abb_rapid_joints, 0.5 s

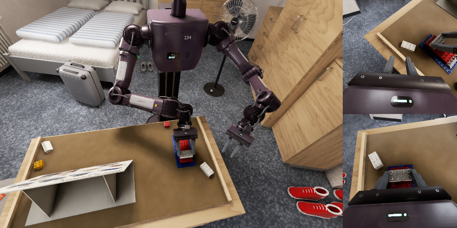R joints 41 24 -56 100 -50 -75 -70, 571 -43 72, 67 -3 -74, -5 -100 0, 62. L joints 47 39 -37 85 -69 -18 -122, 625 140 119, 41 -49 -77, -77 -64 1, 32. Torso joints 733. Base. Camera 888 -215 781, -62 16 -77, 20 98 5
T_ROB_R: MoveAbsJ [41.4,24.1,-56.3,99.5,-50.3,-74.9,-70.1], vmax, fine, tool0;
T_ROB_R: g_MoveTo 62.2;
T_ROB_L: MoveAbsJ [47.0,38.5,-37.1,85.0,-68.5,-17.9,-121.8], vmax, fine, tool0;
T_ROB_L: g_MoveTo 31.6;
Set_torso [732.8];
Set_base [0.0,0.0,0.0];

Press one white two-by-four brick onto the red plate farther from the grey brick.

T_ROB_R: MoveAbsJ [43.1,25.1,-60.9,97.2,-46.3,-72.4,-70.4], vmax, fine, tool0;
T_ROB_R: g_MoveTo 52.4;
T_ROB_L: MoveAbsJ [47.3,38.2,-37.3,84.2,-68.5,-17.8,-122.1], vmax, fine, tool0;
